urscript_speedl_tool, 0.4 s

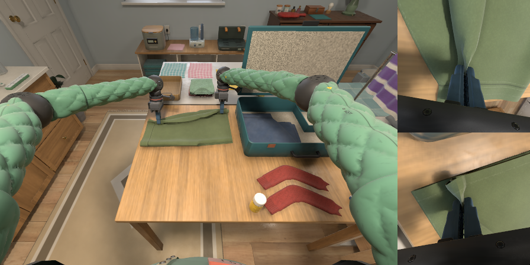R 139 680 800, 0 94 -34, -1 -34 -94, 4. L -225 679 708, 0 94 -34, -1 -34 -94, 3. Base. Head 0 48. Camera 1509, 0 74 68, 100 0 0

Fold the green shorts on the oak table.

speedl(in_tool([-0.002, -0.009, 0.001, 0.11, 0.00, 0.00]), a=5) # right
rq_move(202) # right
speedl(in_tool([0.001, -0.008, -0.002, 0.12, 0.00, 0.00]), a=5) # left
rq_move(201) # left
set_base([0.000, 0.000, 0.000])
set_head([0.00, 0.00])
